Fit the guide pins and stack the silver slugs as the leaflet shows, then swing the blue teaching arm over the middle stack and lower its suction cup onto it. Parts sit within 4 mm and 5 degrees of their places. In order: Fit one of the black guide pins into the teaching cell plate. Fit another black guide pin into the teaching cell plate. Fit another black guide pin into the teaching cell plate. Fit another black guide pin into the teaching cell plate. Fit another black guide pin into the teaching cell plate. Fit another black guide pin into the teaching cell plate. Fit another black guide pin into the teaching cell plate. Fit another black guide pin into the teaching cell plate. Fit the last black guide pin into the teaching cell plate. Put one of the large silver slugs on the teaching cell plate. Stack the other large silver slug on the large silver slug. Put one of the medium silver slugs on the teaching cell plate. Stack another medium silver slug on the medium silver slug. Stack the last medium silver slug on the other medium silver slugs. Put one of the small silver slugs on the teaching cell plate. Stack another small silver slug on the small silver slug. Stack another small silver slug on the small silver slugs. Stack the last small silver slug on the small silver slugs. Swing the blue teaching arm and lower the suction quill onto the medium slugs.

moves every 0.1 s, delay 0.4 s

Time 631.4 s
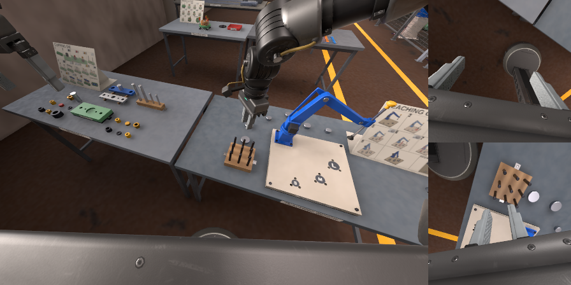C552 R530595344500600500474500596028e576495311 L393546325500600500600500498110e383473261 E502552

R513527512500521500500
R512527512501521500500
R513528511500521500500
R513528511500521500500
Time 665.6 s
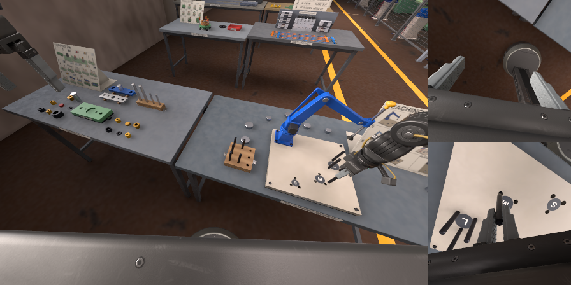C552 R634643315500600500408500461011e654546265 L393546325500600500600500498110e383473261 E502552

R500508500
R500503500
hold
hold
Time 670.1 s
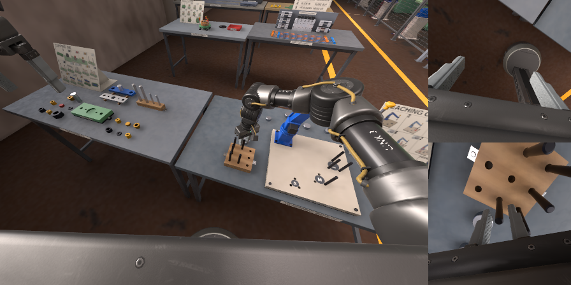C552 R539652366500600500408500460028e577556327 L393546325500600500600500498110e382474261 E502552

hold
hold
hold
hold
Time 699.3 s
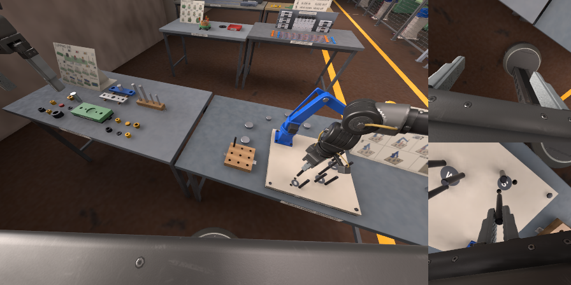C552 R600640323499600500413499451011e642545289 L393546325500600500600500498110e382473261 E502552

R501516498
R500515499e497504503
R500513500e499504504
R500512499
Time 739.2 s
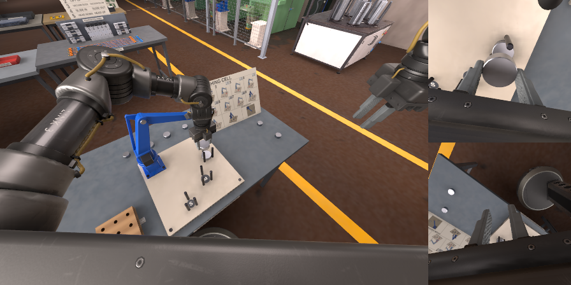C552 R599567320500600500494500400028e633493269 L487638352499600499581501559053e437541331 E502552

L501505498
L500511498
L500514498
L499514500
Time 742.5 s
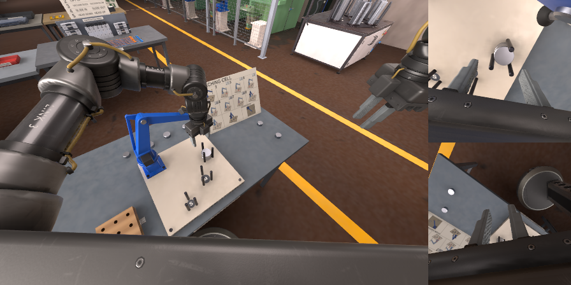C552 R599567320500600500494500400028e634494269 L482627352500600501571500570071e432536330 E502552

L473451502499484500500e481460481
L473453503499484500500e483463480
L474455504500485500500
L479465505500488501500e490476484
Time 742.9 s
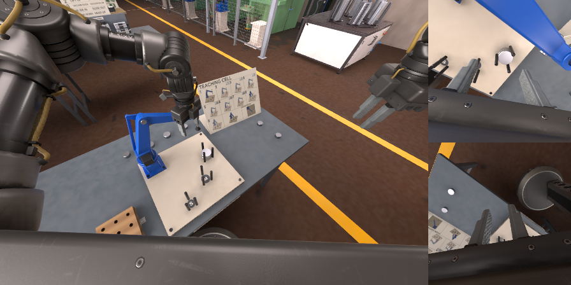C552 R599567320500600500494500400028e634494269 L472607352500600501553499585071e422519326 E502552

L486475505500491500500e497479487
L493487503499495500500
hold
L500500500500500501500
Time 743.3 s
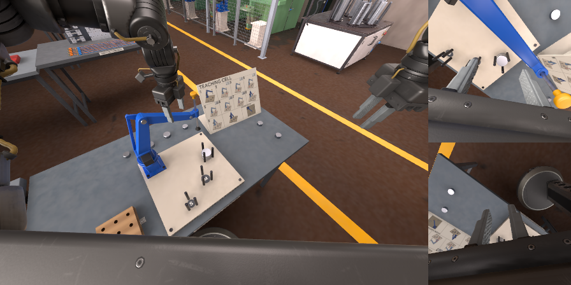C552 R599567320500600500494500400028e634494269 L462588353501600500534499594071e414504318 E502552

hold
hold
E499507
E496525
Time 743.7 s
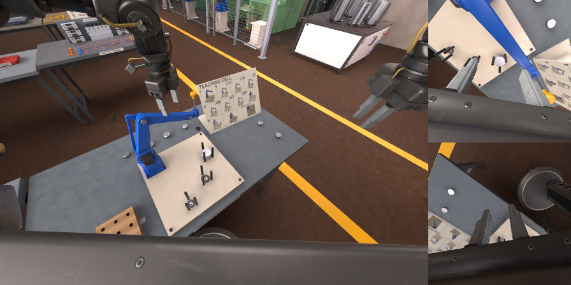C552 R599567320500600500494500400028e634493269 L459583354500600500528500596071e413499314 E502552

E493543
E493548
E495535
hold
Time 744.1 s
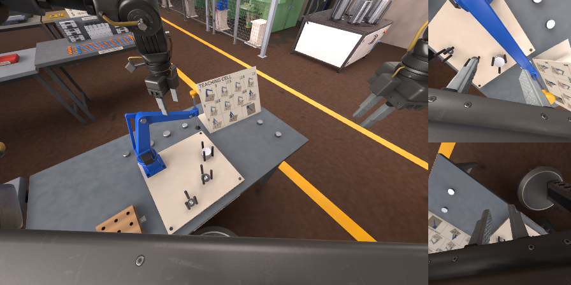C553 R599567321500600500494500400028e634493270 L459583354500600500528500596071e413498314 E502553

hold
hold
hold
hold
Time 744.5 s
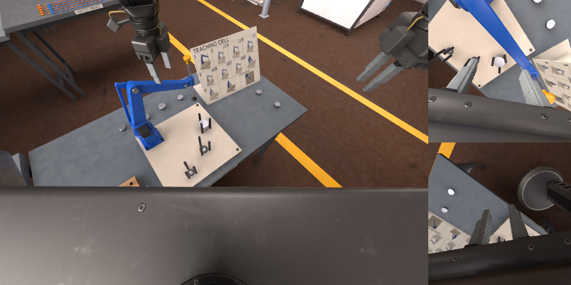C563 R597564327500600500497500400028e633490276 L456580357500600500525500597071e411495315 E500563

hold
B502500500
B510500500
B525500501
B540500502
B549500502
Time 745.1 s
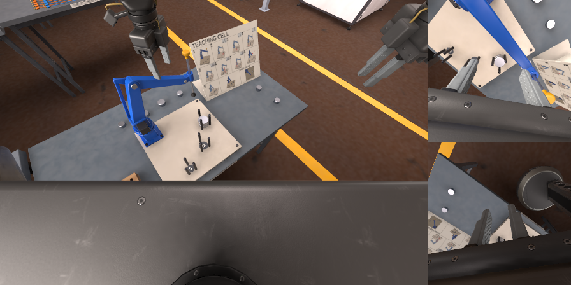C564 R597563327500600500497500400028e633490277 L456580357500600500525500597071e411495315 E500564

B552500502
B549500503
B540500502
B525500501
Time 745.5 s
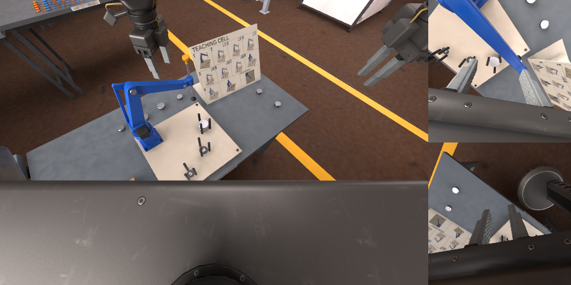C564 R597563327500600501497501400028e633490279 L456579357500600501525499597071e411495318 E500564

hold
hold
hold
hold
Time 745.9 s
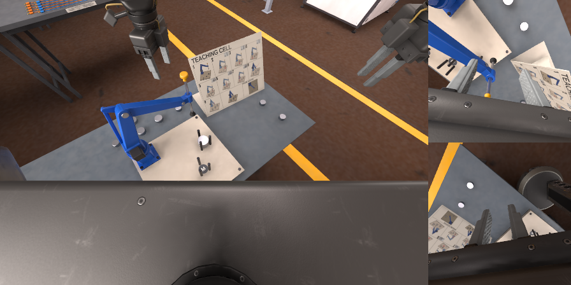C564 R597564327500600500497500400028e633490275 L456580356500600499525501597071e411495314 E500564

hold
L492510503500497500500
L483518501500494500500
L473527499500491500500
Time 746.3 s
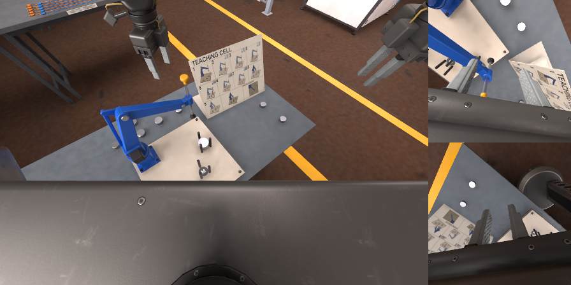C564 R597563327500600500497500400028e633490278 L456579357500600500525500597071e411495316 E500564

L466533500500488500500
L462539502500487500500
L461542503500486500500
L462542503500486500500
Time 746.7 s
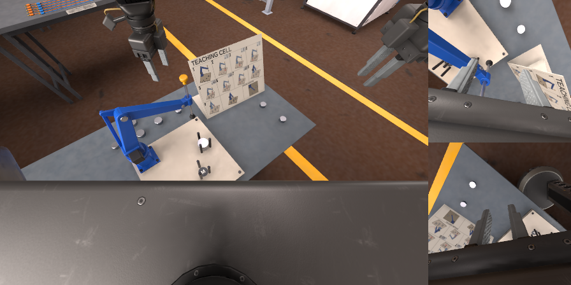C564 R597564327500600500497500400028e632490276 L452583357500600500521500598071e408497315 E500564

L462541501500486500500
L462540500500486500500
L463541501501486500500
L462541501501486500500e474535495
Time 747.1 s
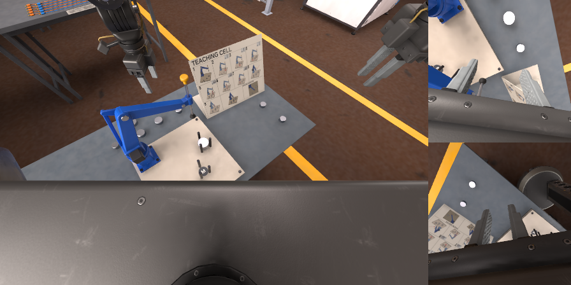C564 R597563327500600500497500400028e633490277 L439598358500600500504500600071e397507317 E500564

L462541502500486500500
L462541501500486500500
L462541501500486500500
L462539501501486500500
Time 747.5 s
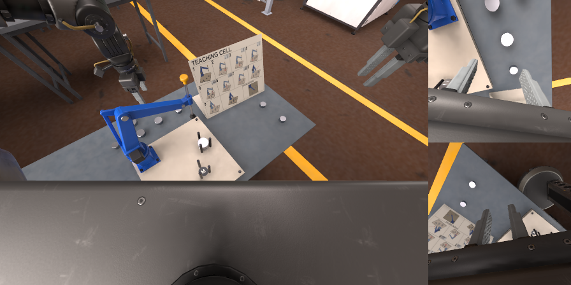C564 R597563327500600500497500400028e633490277 L423615358500600500484500599071e387519316 E500564

L461539501501486500500
L462538501500486500500e486533492
L465536501500487500500
L471530500500489501500
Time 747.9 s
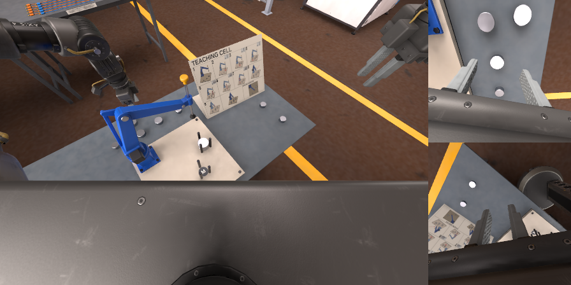C564 R597563327500600500497500400028e633490277 L408632358500600499465501594071e379532314 E500564

L479520500501493501500
L489510500501496500500
hold
hold
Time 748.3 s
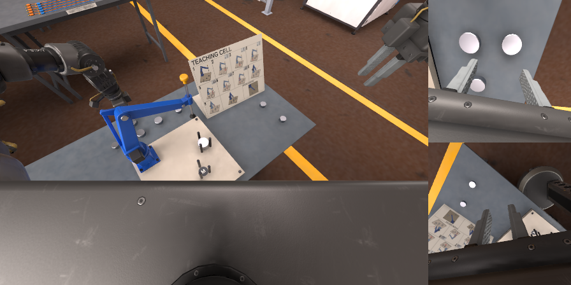C564 R597563327500600500497500400028e633490277 L392647359501600499447501585071e374544311 E500564

hold
hold
Re502497502 L500508502
L499517503
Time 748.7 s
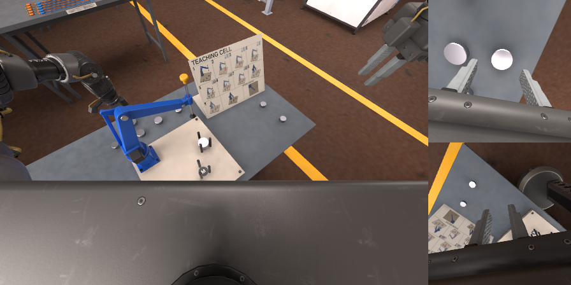C564 R597563327500600500497500400028e633490277 L387652359500600500441500581071e373548310 E500564

L499525503
L499527502
L499522501
L500517500
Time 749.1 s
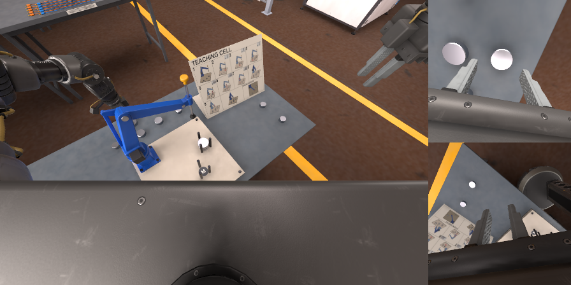C564 R597564327500600500497500400028e633491277 L387656359500600500441500581071e373550310 E500564

L500509500
L500503500
hold
L500500500500500500460
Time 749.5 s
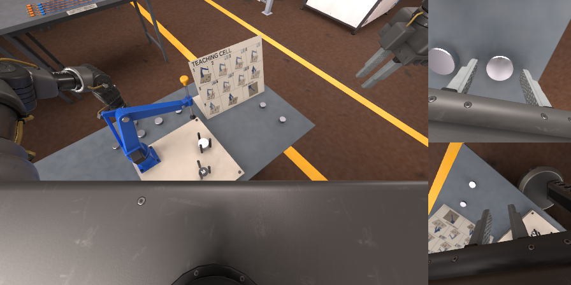C564 R597565327500600500497500400028e633491277 L386666360500600499441501581071e377557312 E500564

L500500500500500500460
L500500500500500500460
L500500500500500500460
L500500500500500500460
L500500500500500500490
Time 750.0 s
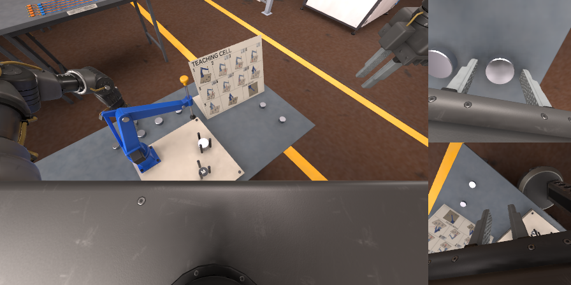C564 R597565327500600500497500400028e633491277 L386667360500600500441500581071e377559313 E500564

L500500500500500500490
L500500500500500500490
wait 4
L500489500
L501478499
L508470498500497500500
L518468495500494500500
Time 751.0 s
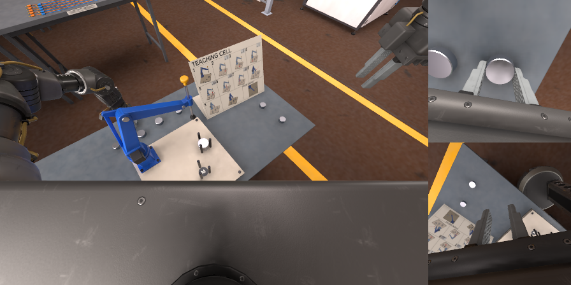C564 R597565327500600500497500400028e633491277 L386667360500600500441500581044e378559313 E500564

L529463494500490500500
L536459492499488500500
L540456491499486500500
L541455490499485500500
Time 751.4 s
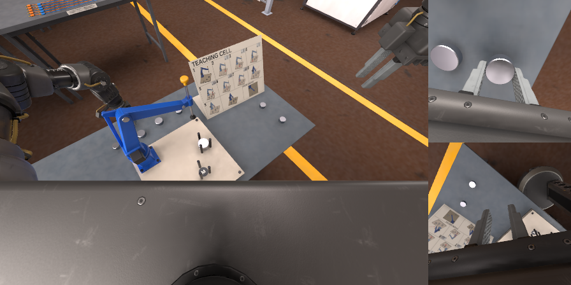C564 R597565327500600500497500400028e633491277 L388660360500600500440500580044e375554311 E500564

L541454491500485500500
L541454492500485500500e513473508
L540453492499485500500e517465509
L540452493499485500500e522457509
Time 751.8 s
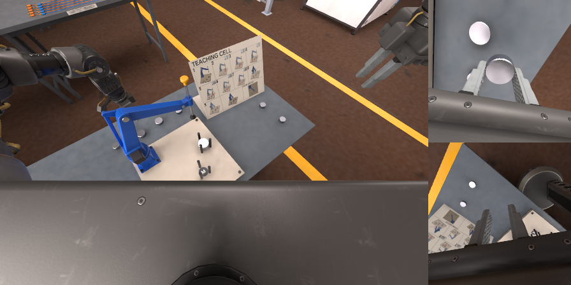C564 R597565327500600500497500400028e633491277 L401644357500600500428500570044e374545311 E500564

L539452492499485500500e523456507
L539452492499486500500e525457505
L539453490499486500500e526459503
L540455489500486500500e525462501
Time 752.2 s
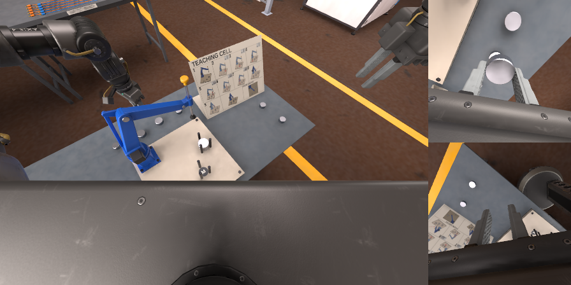C564 R597564327500600500497500400028e633491277 L417626354500600501415499553044e378534313 E500564

L542458486500486500500e529461500
L544461483499486500500e530464499
L546466479499485500500e530471500
L547472474500484499500e529480502
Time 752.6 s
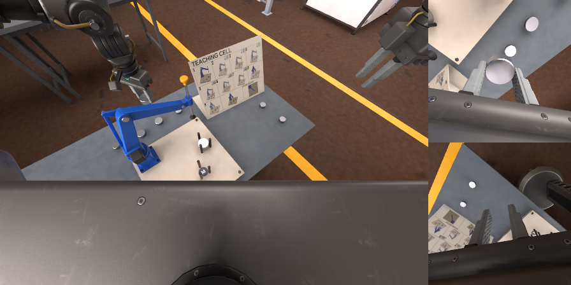C564 R597564327500600500497500400028e633490277 L432606351500600500406500535044e387516315 E500564

L545485467500484500500e527488504
L542499462499483500500e527496508
L536515458499483499500e526507512
L530527457500484499500e525513515
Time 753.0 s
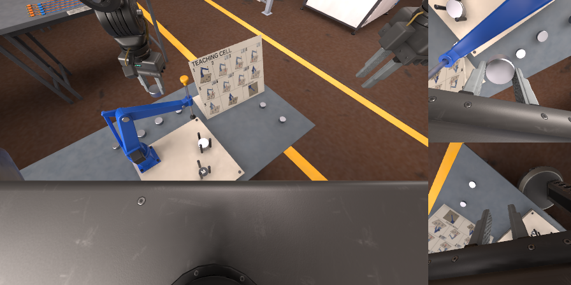C564 R597564327500600500497500400028e633490277 L450591344499600500401499515044e399502315 E500564

L523536458500485499500e527520516
L520540459499485500500e530524518
L518543460499486500500e535528518
L517544462500485500500
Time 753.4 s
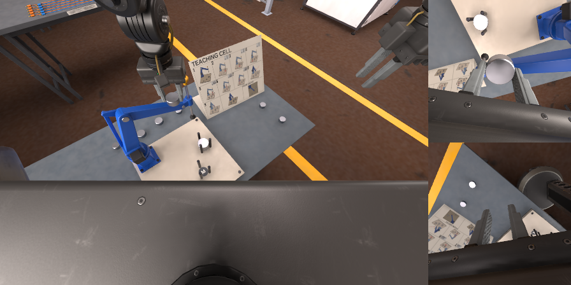C564 R597564327500600500497500400028e633490277 L467589330499600500400499491044e410500318 E500564

L517545464500485499500
L517546465500485499500
L517546465500485500500
L515543466500485500500
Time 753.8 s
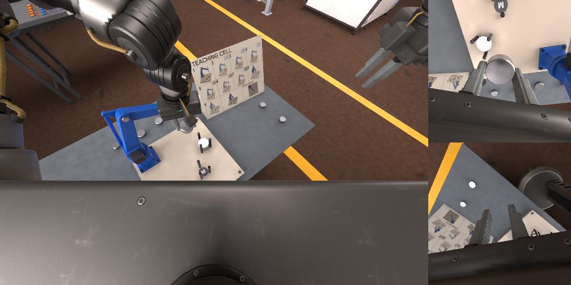C564 R597564327500600500497500400028e633490277 L476605313499600500404499471044e423509326 E500564

L512534473500488500500
L508525480500491500500
L504513490
L501505496
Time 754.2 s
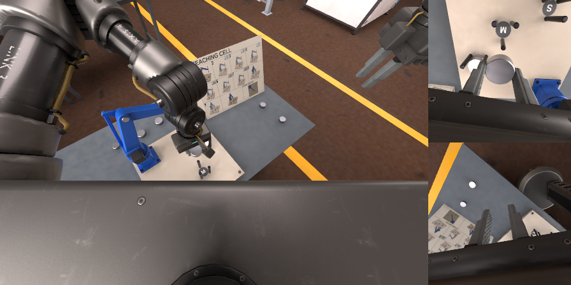C564 R597564327500600500497500400028e633490277 L483624299500600500413500451044e441526331 E500564

hold
hold
hold
L499506502
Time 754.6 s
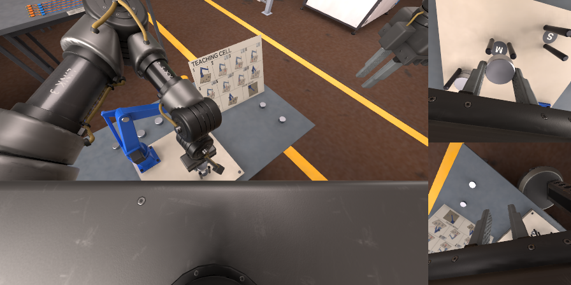C564 R597565327500600500497500400028e633491277 L487635290499600500420500440044e453538331 E500564

L498512504500499500500
L498516504e497514501
L498518502e500515501
L499525500e499523501
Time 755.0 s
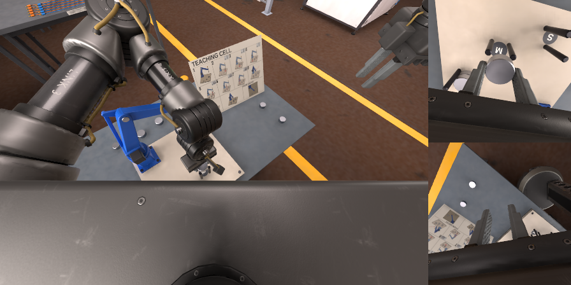C564 R597565327500600500497500400028e633491277 L487635290500600500420500440044e453538331 E500564

L500533500e499532499
L500538499e498537498
L500537500e497535497
L499529500e496528497
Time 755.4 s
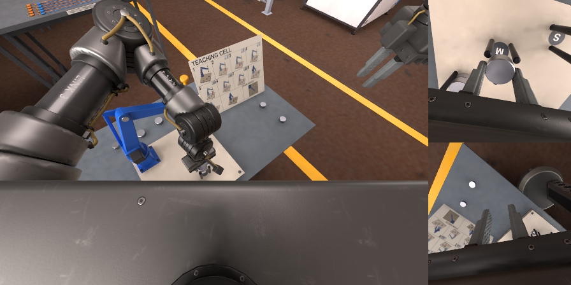C564 R597564327500600500497500400028e633491277 L486642291499600500420499440044e452543331 E500564

L499519500e497517498
L500509500
L500503500
hold
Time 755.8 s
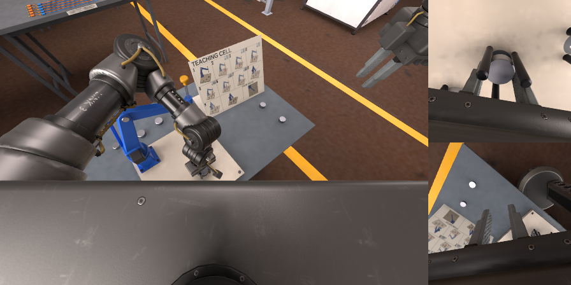C564 R597565327500600500497500400028e633491277 L486657291499600500420499440044e451557331 E500564

hold
hold
L500500500500500500513
hold
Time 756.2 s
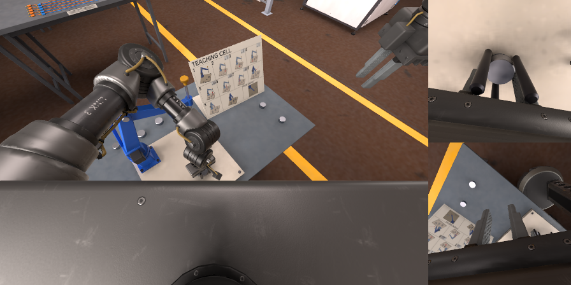C564 R597565327500600500497500400028e633491277 L486661291500600500420500440044e450562330 E500564

hold
hold
hold
hold
hold
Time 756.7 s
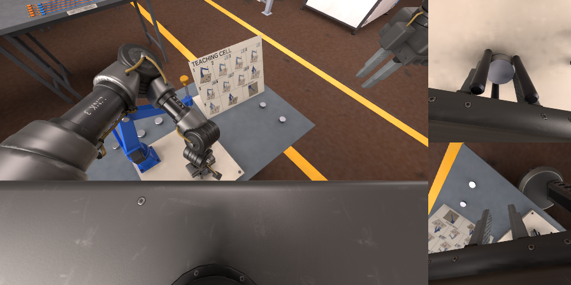C564 R597565327500600500497500400028e633491277 L486661291500600500420500440054e450562330 E500564

hold
L500487500
L500473500
L500460500
L500454500500500500514
L502458502
L505468507
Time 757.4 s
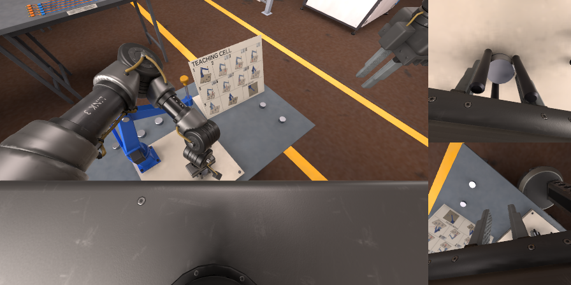C564 R597565327500600500497500400028e633491277 L486659291500600500420500440057e451560330 E500564

L513478521500501500500e495474500
L520484535e493477500
L525488546
L526489550499501500500
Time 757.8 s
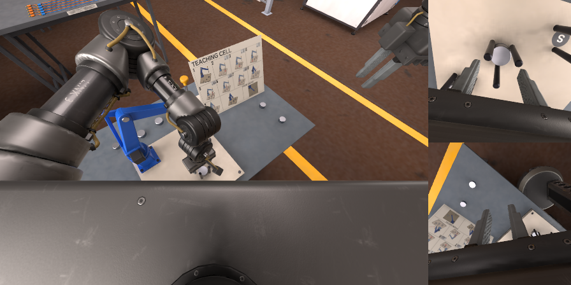C564 R597565327500600500497500400028e633491277 L487642292500600500420500440070e451545332 E500564

L524490554
L521490555500501500500
L515490556
L511489557e504490498
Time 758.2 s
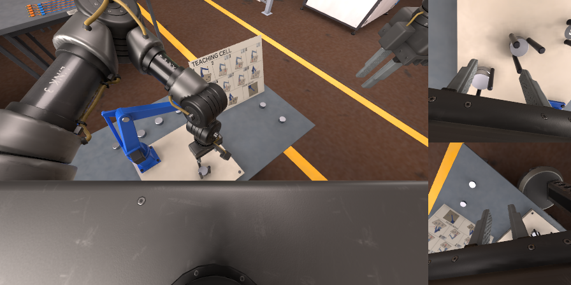C564 R597565327500600500497500400028e633491277 L494635304500600500420500440071e449536332 E500564

L504489558e503490498
L498489558501501500500e503492498
L491489557e500494499
L484491555e497497500
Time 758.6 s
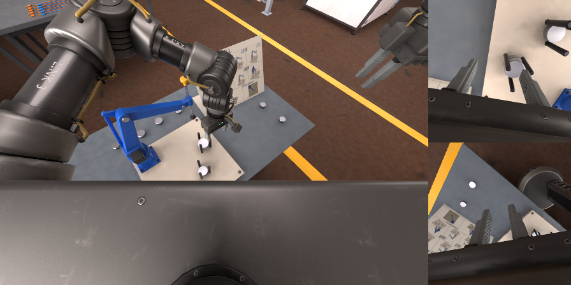C564 R597565327500600500497500400028e633491277 L502631326499600499419499442071e449533331 E500564

L474494551e493499501
L465499545e486501502
L455505533e475501503
L449511521
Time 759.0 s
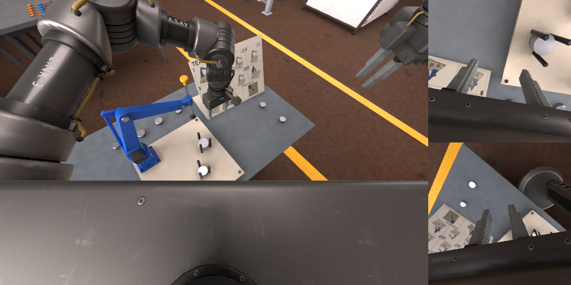C564 R597564327500600500497500400028e633490277 L502626350499600499418499442071e450529331 E500564

L444517509
L444520502
L444523497
L446523496
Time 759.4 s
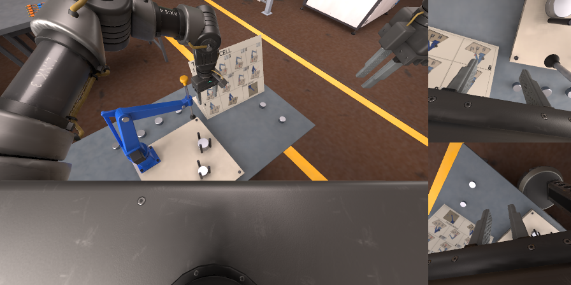C564 R597564327500600500497500400028e633490277 L488625367499600500418499442071e445529331 E500564

L446523494500499500500e451515495
L446524493e451518493
L446524493500499500500e455517491
L447524493500499500500
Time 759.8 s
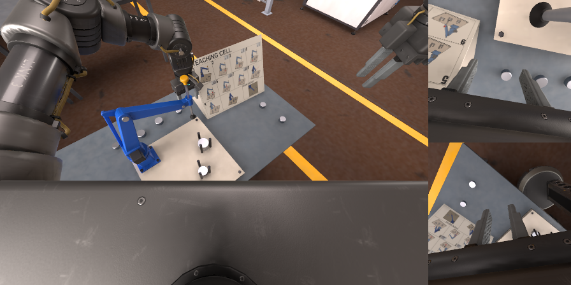C564 R597564327500600500497500400028e633490277 L466633369499600500418499442071e428533332 E500564

L448524492500499500500e460518488
L451523492500499500500e463520487
L459519494e472514488
L470514495500499500500
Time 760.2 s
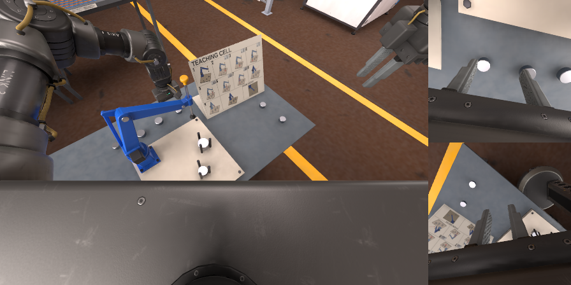C564 R597564327500600500497500400028e633490277 L444643367500600500419500441071e409539329 E500564

L485507497
hold
L500499500
hold
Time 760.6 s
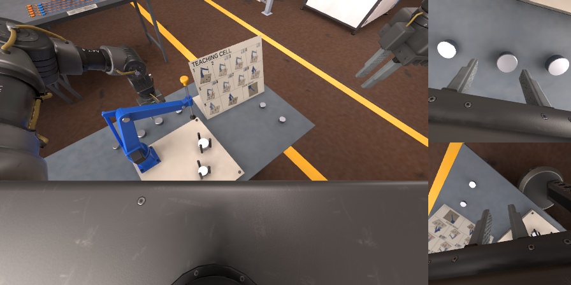C564 R597565327500600500497500400028e633491277 L425653364500600500420500440071e395547324 E500564

hold
L500508501
L500517502
L500524501
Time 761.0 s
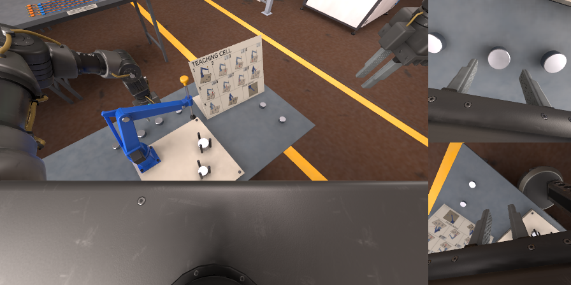C564 R597565327500600500497500400028e633491277 L421654363500600500420500440071e392547323 E500564

L500526501
L500523500
L500516500
L500509500
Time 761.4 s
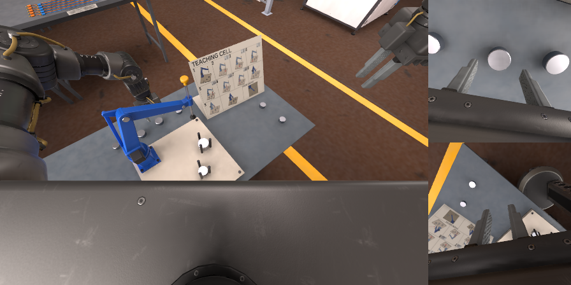C564 R597565327500600500497500400028e633491277 L421657363500600500420500440071e393550324 E500564

hold
hold
L500499500500500500460
L500500500500500500460
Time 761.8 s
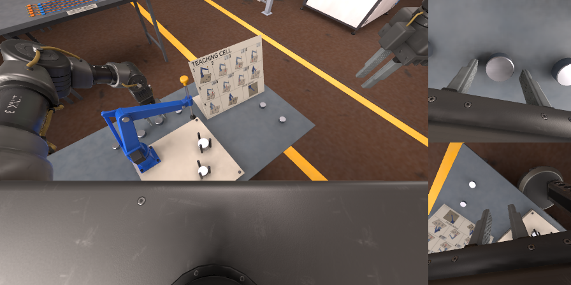C564 R597565327500600500497500400028e633491277 L421666363500600499420500440071e396556324 E500564

L500500500500500500460
L500500500500500500460
L500500500500500500460
L500500500500500500490
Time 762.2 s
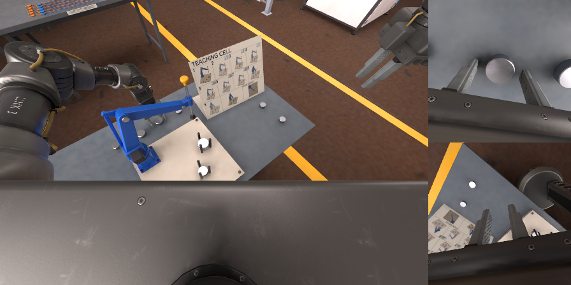C564 R597565327500600500497500400028e633491277 L421667364500600500420500440071e396557324 E500564

L500500500500500500490
L500500500500500500490
hold
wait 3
L500490499
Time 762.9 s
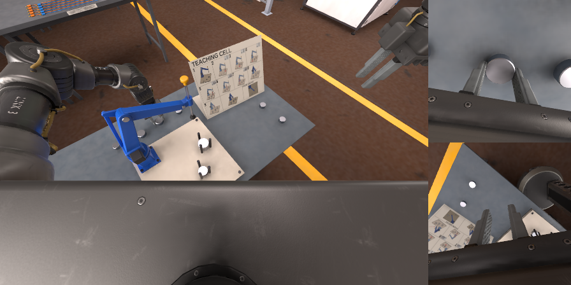C564 R597565327500600500497500400028e633491277 L421667364500600500420500440043e396557324 E500564

L502480500
L510475502
L521476503
L534476505
L544474508
L550474508
